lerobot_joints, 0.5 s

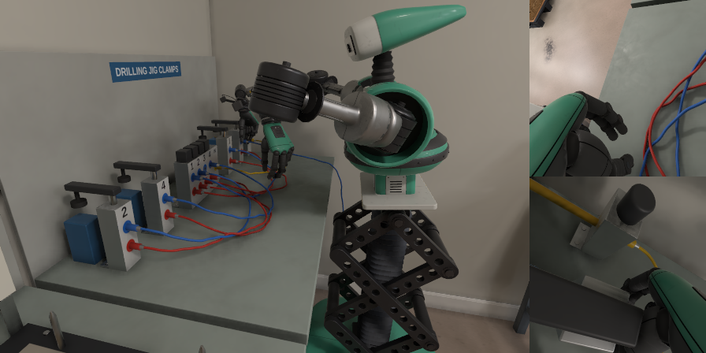R joints 113 44 -116 64 -85 93 -61, 585 -371 962, 3 37 -93, -22 -90 -37, 28, tips 15 26 125, 23 68 125, 7 69 125, -10 41 66, -22 39 59. L joints 121 43 -104 123 -64 103 35, 343 140 1006, 22 -14 -96, 69 -67 26, 25, tips 15 -27 124, 24 -67 125, 6 -67 125, -10 -40 66, -21 -39 59. Torso joints 247. Base. Camera 140 969 1310, 24 -91 -35, -97 -25 0
{"right_j1.pos": 113.1, "right_j2.pos": 44.5, "right_j3.pos": -115.8, "right_j4.pos": 63.9, "right_j5.pos": -85.4, "right_j6.pos": 92.7, "right_j7.pos": -61.4, "right_grip.pos": 29, "right_thumb_x.pos": 15.1, "right_thumb_y.pos": 25.6, "right_thumb_z.pos": 124.7, "right_index_x.pos": 23.2, "right_index_y.pos": 67.5, "right_index_z.pos": 125.4, "right_middle_x.pos": 6.8, "right_middle_y.pos": 68.6, "right_middle_z.pos": 125.2, "right_ring_x.pos": -10.2, "right_ring_y.pos": 40.6, "right_ring_z.pos": 65.6, "right_little_x.pos": -21.6, "right_little_y.pos": 38.7, "right_little_z.pos": 59.1, "left_j1.pos": 120.9, "left_j2.pos": 42.7, "left_j3.pos": -104.2, "left_j4.pos": 123.2, "left_j5.pos": -64.1, "left_j6.pos": 102.7, "left_j7.pos": 35.2, "left_grip.pos": 26, "left_thumb_x.pos": 15.1, "left_thumb_y.pos": -27.0, "left_thumb_z.pos": 124.2, "left_index_x.pos": 23.5, "left_index_y.pos": -66.6, "left_index_z.pos": 125.4, "left_middle_x.pos": 6.0, "left_middle_y.pos": -66.9, "left_middle_z.pos": 125.1, "left_ring_x.pos": -9.6, "left_ring_y.pos": -40.2, "left_ring_z.pos": 65.6, "left_little_x.pos": -21.4, "left_little_y.pos": -39.2, "left_little_z.pos": 59.5, "t1.pos": 247.4, "forward.pos": 0.0, "left.pos": 0.0, "turn_left.pos": 0.0}

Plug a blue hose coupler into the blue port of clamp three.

{"right_j1.pos": 117.8, "right_j2.pos": 49.9, "right_j3.pos": -115.5, "right_j4.pos": 72.9, "right_j5.pos": -86.0, "right_j6.pos": 96.3, "right_j7.pos": -58.4, "right_grip.pos": 26, "right_thumb_x.pos": 15.5, "right_thumb_y.pos": 25.9, "right_thumb_z.pos": 124.1, "right_index_x.pos": 23.3, "right_index_y.pos": 67.0, "right_index_z.pos": 125.4, "right_middle_x.pos": 6.3, "right_middle_y.pos": 66.9, "right_middle_z.pos": 125.2, "right_ring_x.pos": -10.2, "right_ring_y.pos": 40.7, "right_ring_z.pos": 65.8, "right_little_x.pos": -21.1, "right_little_y.pos": 39.0, "right_little_z.pos": 58.9, "left_j1.pos": 121.0, "left_j2.pos": 42.7, "left_j3.pos": -104.2, "left_j4.pos": 123.3, "left_j5.pos": -64.1, "left_j6.pos": 102.7, "left_j7.pos": 35.3, "left_grip.pos": 26, "left_thumb_x.pos": 15.1, "left_thumb_y.pos": -26.5, "left_thumb_z.pos": 124.2, "left_index_x.pos": 23.6, "left_index_y.pos": -66.9, "left_index_z.pos": 124.7, "left_middle_x.pos": 6.1, "left_middle_y.pos": -67.3, "left_middle_z.pos": 125.0, "left_ring_x.pos": -9.7, "left_ring_y.pos": -39.8, "left_ring_z.pos": 65.8, "left_little_x.pos": -21.2, "left_little_y.pos": -39.2, "left_little_z.pos": 59.7, "t1.pos": 247.4, "forward.pos": 0.0, "left.pos": 0.0, "turn_left.pos": 0.0}
